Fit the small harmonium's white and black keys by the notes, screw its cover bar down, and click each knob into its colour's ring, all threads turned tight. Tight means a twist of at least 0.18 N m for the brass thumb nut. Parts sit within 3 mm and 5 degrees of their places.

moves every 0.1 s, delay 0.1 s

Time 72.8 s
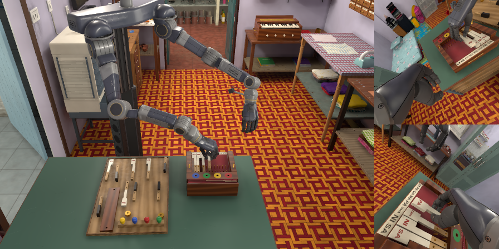C535 R526744529507600500600493500008t515535624i524558625m507558625r490542556l478541551e421686546 L573729568494599512504488599020t515471624i521436625m504436626r488435622l472433609e533664648

R498502501
R498503501
R498504501t500512497i499493498m499494498r500501500
R499504501
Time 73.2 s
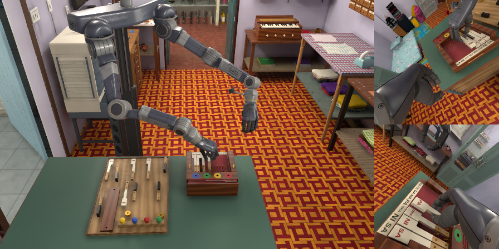C535 R526746529507600500600493501008t515535624i524558625m507558625r490542556l478541551e421686546 L573729568494599512504488599020t515471624i521436625m504436626r488435622l472433609e533664648

R499505501
R499504500501499499500
R498502500
R498500500500498500500
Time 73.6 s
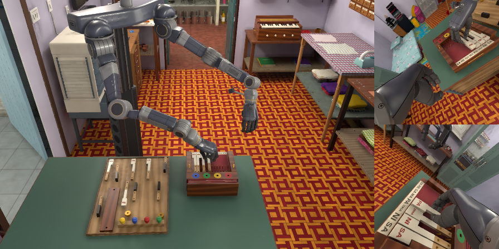C535 R526748529508600501600492501008t514535625i524557625m506557625r490543556l478541551e422686546 L573729568494599512504488599020t515471624i521436625m504436626r488435622l472433609e533664648

hold
hold
R498500501t500509497i499495498m500496498
Rt500503499i500498499m500499499
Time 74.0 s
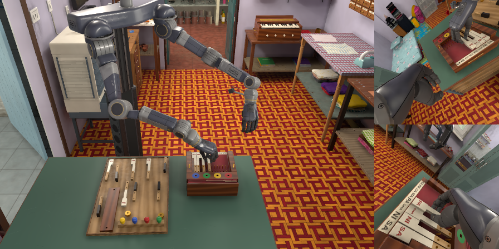C535 R525748529507600501600493503008t514535625i524557625m506557625r490543556l478541551e422686546 L573729568494599512504488599020t515471624i521436625m504436626r488435622l472433609e533664648

Rt500499500i500501500m500501500
R499498500t500498500i500502500m500502500
R499491500t500497500i500504500m500503500
R499483501t500496500i500504500m500504500
